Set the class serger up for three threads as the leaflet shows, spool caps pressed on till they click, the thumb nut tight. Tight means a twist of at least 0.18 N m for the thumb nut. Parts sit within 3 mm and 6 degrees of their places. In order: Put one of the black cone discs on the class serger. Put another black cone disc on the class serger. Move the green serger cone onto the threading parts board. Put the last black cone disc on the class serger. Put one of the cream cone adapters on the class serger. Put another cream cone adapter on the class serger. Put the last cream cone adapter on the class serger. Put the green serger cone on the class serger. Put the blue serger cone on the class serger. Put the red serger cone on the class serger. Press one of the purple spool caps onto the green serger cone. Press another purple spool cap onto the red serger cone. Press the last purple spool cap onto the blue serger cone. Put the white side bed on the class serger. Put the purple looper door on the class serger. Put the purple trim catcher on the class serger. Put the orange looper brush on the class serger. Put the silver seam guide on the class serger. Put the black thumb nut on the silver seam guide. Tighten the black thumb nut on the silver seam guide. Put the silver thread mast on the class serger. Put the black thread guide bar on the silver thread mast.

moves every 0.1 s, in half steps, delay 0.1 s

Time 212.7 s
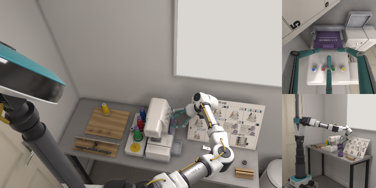C550 R515841478432571515446464424054t500460700i535520700m483510697e560771376

R526504366482514475500t500489500m473522501
R541520363475524461500t500494500m481514499
R561534367467530452500m496510499
R573542366466534447500m515517501
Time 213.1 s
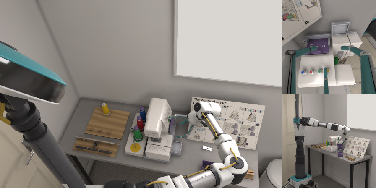C550 R522842461442580514436466432107t500445700i548528700m433516698e569763360

R583536379470538442500m507500501
R584536383473540442500m506497501
R586530382477540443500m504496500
R587526377483538448500
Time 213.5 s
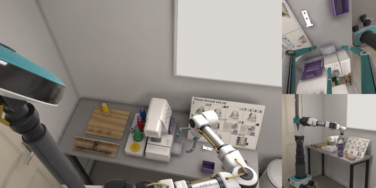C550 R537850439472596507414478453101t500444700i548528700m450530700e573758346

R587524377489528460500
R583522379493518474500
R574520393496510486500
R559518411
